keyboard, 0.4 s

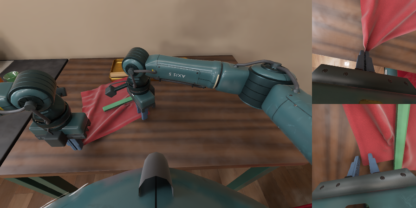R -50 423 337, 0 100 0, -52 0 85, 25. L -225 396 198, -1 100 -2, 100 1 4, 2. Base. Head 0 48. Camera 436, 0 74 67, 100 0 0

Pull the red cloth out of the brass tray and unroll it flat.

R> a3 f1 w6 x16 L> z3
